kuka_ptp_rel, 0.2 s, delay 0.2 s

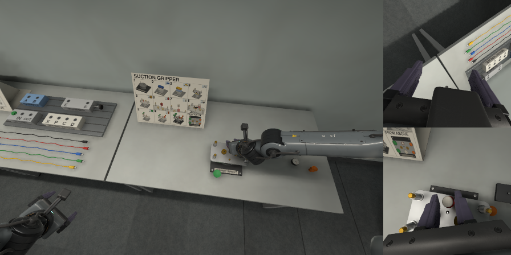R joints 85 58 -123 118 -30 -44 -50, 479 -274 146, 56 0 -83, -1 -100 0, 30. L joints 121 91 -138 139 -71 -40 -103, 348 423 243, 41 24 -88, 73 49 47, 94. Torso joints 532. Base. Camera 224 -15 848, 47 -11 -87, -22 -98 0

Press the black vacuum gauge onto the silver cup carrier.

R: PTP_REL {A1 1.39, A2 3.59, A3 -0.49, A4 3.46, A5 -3.36, A6 -1.74, A7 4.43}
R: GRIP(53.5)
L: PTP_REL {A1 -0.26, A2 -0.07, A3 -0.26, A4 -0.24, A5 0.64, A6 -0.29, A7 -0.40}
SET_torso({t1 2.2})
